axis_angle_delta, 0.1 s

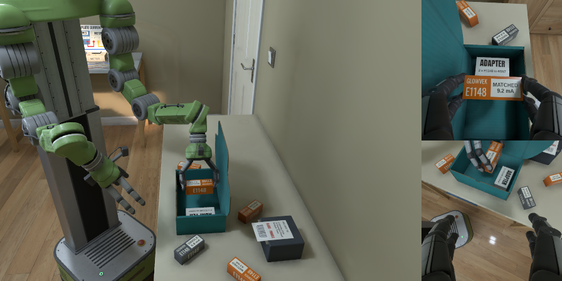R 517 -149 990, 17 47 -87, 94 -34 0, 126, tips 18 -74 147, 18 74 147, -18 74 147, -18 -74 147. L 606 82 922, 36 -35 -86, -70 -72 0, 89, tips 18 55 147, 18 -50 147, -18 -51 146, -18 54 147. Base. Camera 1166 -566 1604, -54 68 -50, 77 63 2

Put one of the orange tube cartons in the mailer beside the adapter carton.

right position: 0.0 0.0 0.0; index: 0.0 0.0 0.0; middle: 0.0 0.0 0.0; ring: 0.0 0.0 0.0
left position: 0.1 0.0 -2.5; rotation: 0.05 -0.56 0.83 0.1; gripper: 7.5; thumb: 0.0 -1.3 0.0; index: 0.0 2.2 -0.1; middle: 0.0 2.2 -0.1; ring: 0.0 -2.2 0.0
base: 0.0 0.0 0.0
